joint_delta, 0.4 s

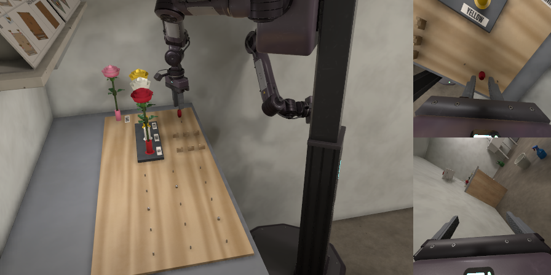R joints 36 14 -141 82 -79 13 -167, -102 -292 883, -82 -55 -18, -21 58 -79, 110. L joints 88 -2 -125 69 -56 10 44, 493 -18 944, 0 0 -100, 86 -51 0, 28. Torso joints 902. Base. Camera -217 1272 1552, 37 -81 -46, -92 -40 -4

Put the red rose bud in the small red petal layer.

L476491490475513493492500 B500500500
